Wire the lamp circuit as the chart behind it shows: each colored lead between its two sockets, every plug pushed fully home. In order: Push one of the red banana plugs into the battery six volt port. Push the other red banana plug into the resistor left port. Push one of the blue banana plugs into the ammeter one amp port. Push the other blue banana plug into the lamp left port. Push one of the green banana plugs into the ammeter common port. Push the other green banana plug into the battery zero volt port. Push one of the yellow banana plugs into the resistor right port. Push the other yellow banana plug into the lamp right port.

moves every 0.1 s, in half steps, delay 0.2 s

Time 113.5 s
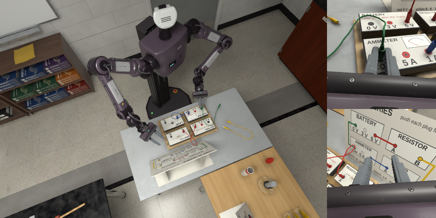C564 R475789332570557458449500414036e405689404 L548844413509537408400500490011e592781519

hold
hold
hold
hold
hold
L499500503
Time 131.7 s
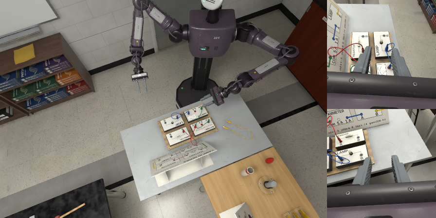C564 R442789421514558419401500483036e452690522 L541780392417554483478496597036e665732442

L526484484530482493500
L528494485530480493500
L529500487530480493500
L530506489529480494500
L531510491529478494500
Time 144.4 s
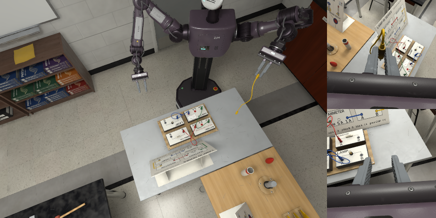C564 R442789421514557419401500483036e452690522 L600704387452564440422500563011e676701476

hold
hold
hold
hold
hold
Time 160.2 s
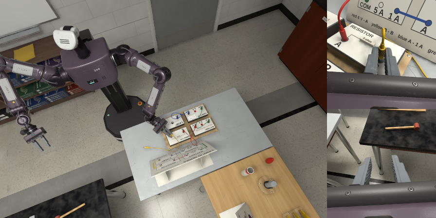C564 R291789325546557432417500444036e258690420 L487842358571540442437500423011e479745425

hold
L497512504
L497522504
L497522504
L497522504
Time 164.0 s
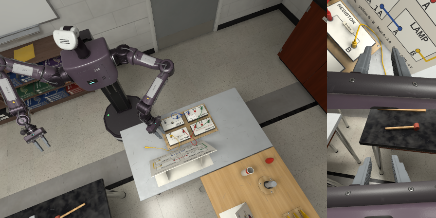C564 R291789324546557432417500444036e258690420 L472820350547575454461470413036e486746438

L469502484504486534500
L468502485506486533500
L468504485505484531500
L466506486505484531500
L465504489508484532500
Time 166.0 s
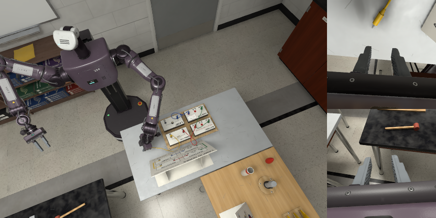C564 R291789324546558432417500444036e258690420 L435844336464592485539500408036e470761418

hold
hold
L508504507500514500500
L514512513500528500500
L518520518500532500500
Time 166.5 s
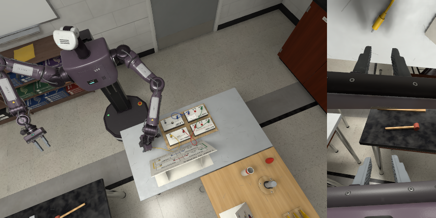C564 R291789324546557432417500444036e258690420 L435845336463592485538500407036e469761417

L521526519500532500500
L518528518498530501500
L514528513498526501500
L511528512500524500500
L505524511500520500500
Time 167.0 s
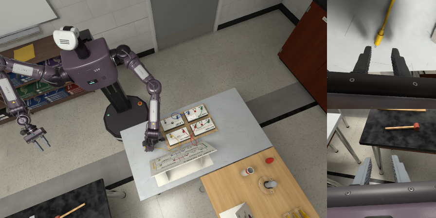C564 R291789324546558432417500444036e258690420 L440852340460592496509500400036e463761411

L502518508500518500500
L501514506500514500500
L499506503500508500500
hold
hold
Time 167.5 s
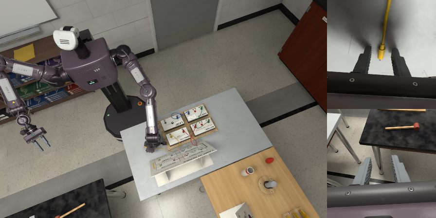C564 R291789324546557432417500444036e258689420 L441858341460591503492500400036e454762405

L500500504
L500500504500500500464
hold
hold
hold
hold
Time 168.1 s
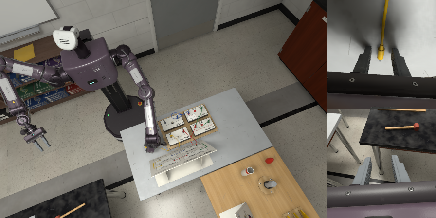C564 R291789324546557432417500444036e258690420 L441858341460591504491500400035e453762405

hold
L499498507
L499490507
L498478510499500498500
L494466523498508492500
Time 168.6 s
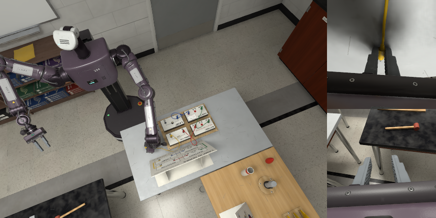C564 R291789324546557432417500444036e258690420 L441858341460592504491500400011e454762405

L492460540498516483500
L490458550497522477500
L493458551494524476500e543456527
L497460551494524476500e535448525
L503464550494524476500e526448520
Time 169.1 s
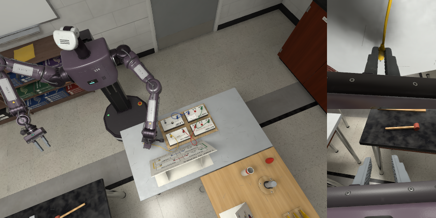C564 R291789324546557432417500444036e258689420 L439848349474596505479500402011e469754415

L509468547493526477500e522454516
L514468545491526478500e521456519
L518472545491524478500e522468520
L521472541490524476500
L525476539488524477500
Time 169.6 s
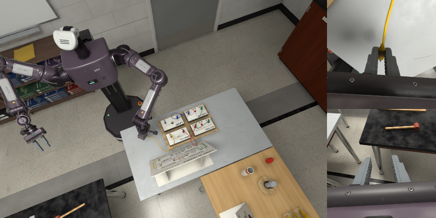C564 R291789324546557432417500444036e258689420 L441839361497600501456500410011e477741422

L527480535486524478500
L531482534485524479500
L533482533485524480500
L534484532484524481500
L533488530482524482500
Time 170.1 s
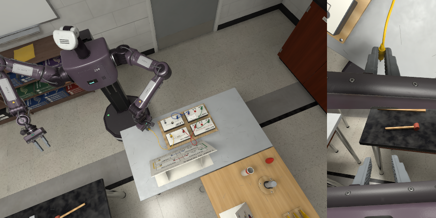C564 R291789324546557432417500444036e258690420 L449833372519597485435500424011e483737432

L534490527482524482500
L537492524480524483500
L537494524478524484500
L536496522478524484500
L535498520477526487500
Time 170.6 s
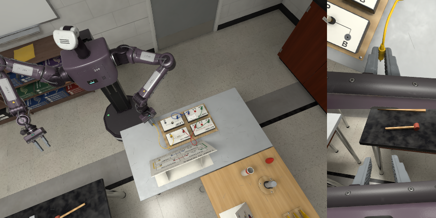C564 R291789324546557432417500444036e258690420 L458830378527589465421500439011e490738451

L532500518478526489500
L532500518477524490500
L532500515475524490500
L531500511475526490500
L530502509472526490500
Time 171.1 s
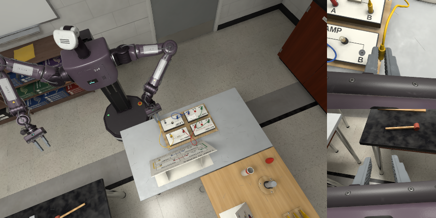C564 R291789325546557432417500444036e258690420 L467830383527577442409500459011e490744485

L527506509471526492500e487498545
L524506508471526492500e493494522
L519508506474524493500e500498504
L514510506473524496500e505504493
L511510503474526498500
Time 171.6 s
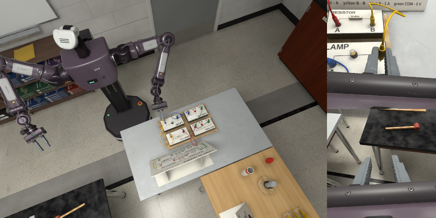C564 R291789324546557432417500444036e257690419 L474832385516558420402500481011e487744496

L506510504474524498500
L501506502484514499500
hold
hold
hold
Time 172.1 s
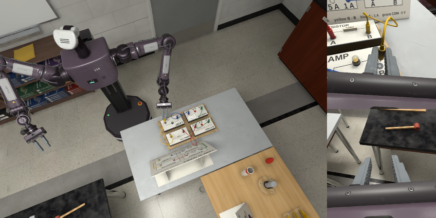C564 R291789324546558432417500444036e258690420 L477834386501541409400500499011e488745492

hold
L501512502
L501524502
L498526501
L498522501
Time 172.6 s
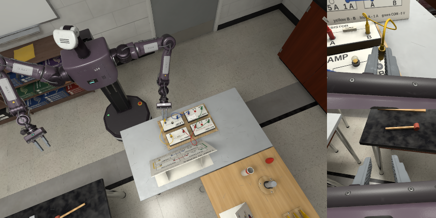C564 R291789325546557432417500444036e258690420 L476836386501541409400500499011e489746489

L499518503
L499514503e500512491
hold
hold
hold
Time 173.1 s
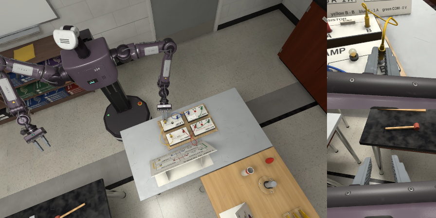C564 R291789325546557432417500444036e258690420 L476841386501540409400500499011e490749485

L497514504
L498522505
L498522505
L498522505e499512494
Le498510501
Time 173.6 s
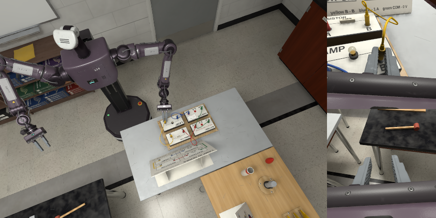C564 R291789325546557432417500444036e258690420 L476843386501539408400501499011e490751483

hold
L499510503
L499508503
L499504503
L499498503
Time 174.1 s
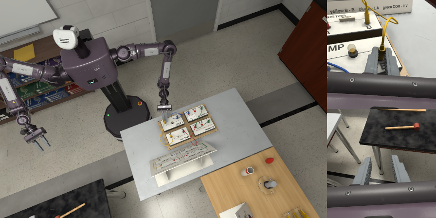C564 R291789325546557432417500444036e258690419 L476844386501539408400500499011e490752483

hold
hold
hold
L499496503500500500525
hold
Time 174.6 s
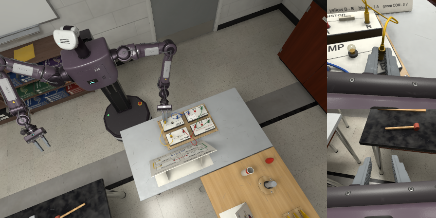C564 R291789324546558432417500444036e258690420 L476844385501541409400500499011e490751484

hold
hold
L497498504
hold
L500498509
L501494524
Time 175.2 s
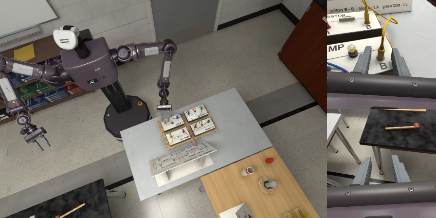C564 R291788325546557432417500444036e258690420 L476844386501541409400500499036e490751485

L499480530502500499500
L498458526506500499500
L499434516509500500500
L500416509510500502500
L498406505512500501500
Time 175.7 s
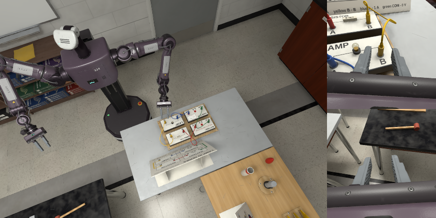C564 R291788325546557432417500444036e258690420 L476835391502545411400501499036e487743496

L497402504511502499500
L498400501509502500500
L500400500510500502500
L501400497510500502500
L499400498512500501500
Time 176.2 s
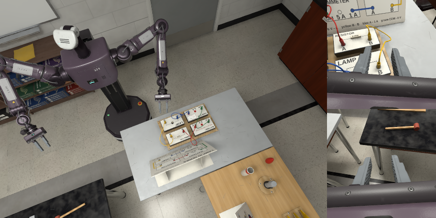C564 R291789325546557432417500444036e258690420 L476808392501553415400500499036e475730515

L499404498513500500500
L499412498513500500500
L502436499512500501500
L500470500
hold
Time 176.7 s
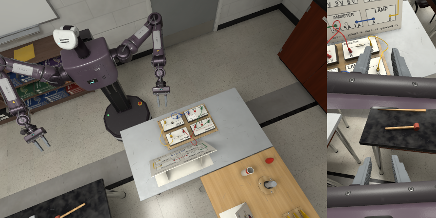C564 R291789324546557432417500444036e258690420 L476784391501563422400500499036e470727519

hold
hold
hold
hold
hold
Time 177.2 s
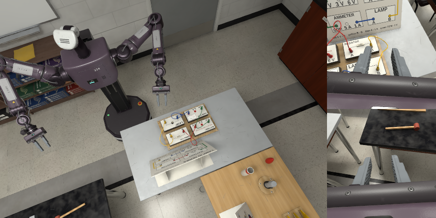C564 R291789325546557432417500444036e258690420 L476784391501563422400500499036e470727519

hold
hold
hold
hold
hold
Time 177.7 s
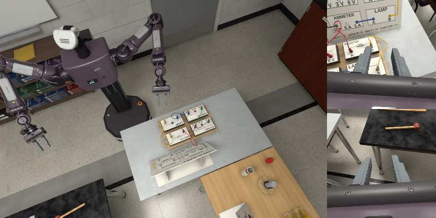C564 R291789324546557432417500444036e258690420 L476784391501563422400500499036e470727519

done
